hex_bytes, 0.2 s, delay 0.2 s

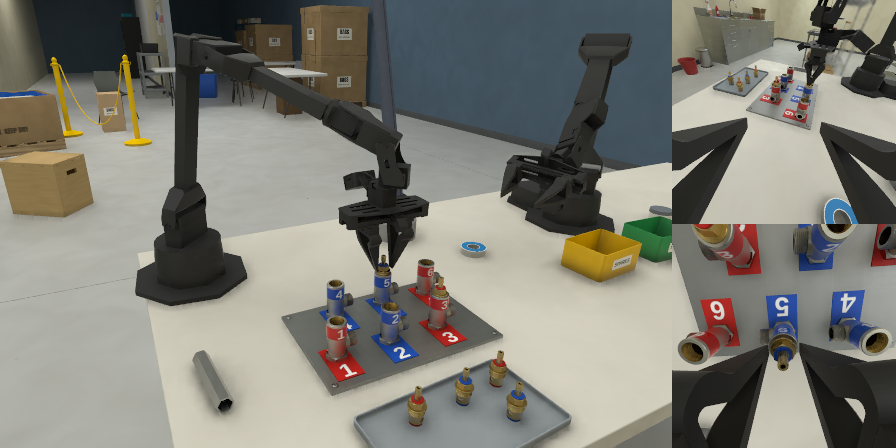R 81 352 703, 0 100 0, -90 0 -44, 28. L 349 281 826, -70 37 -60, -67 -6 74, 66. Camera 440, 0 37 93, 100 0 0

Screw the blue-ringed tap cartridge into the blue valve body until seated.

8008008007F98047F8B33800800800800800800000
